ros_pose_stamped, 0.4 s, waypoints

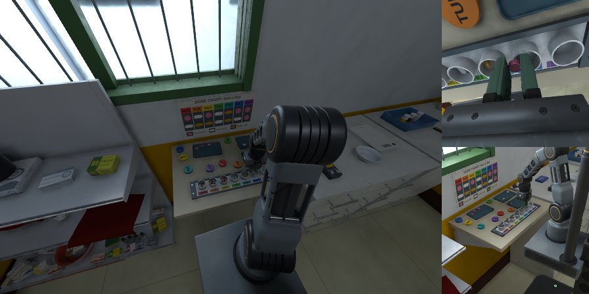R 374 -134 56, 0 0 -100, -13 -99 0, 16. Base. Camera 16 142 649, 66 -21 -72, -30 -95 0
pose: {position: {x: 0.3737, y: -0.1341, z: 0.0557}, orientation: {x: 0.998, y: -0.066, z: 0.001, w: 0.002}}
gripper: {position: 0.0162}
base: {forward: 0.0000, left: 0.0000, turn_left: 0.000}

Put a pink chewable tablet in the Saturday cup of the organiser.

pose: {position: {x: 0.3620, y: -0.1393, z: 0.0422}, orientation: {x: 0.998, y: -0.065, z: 0.000, w: 0.002}}
gripper: {position: 0.0140}
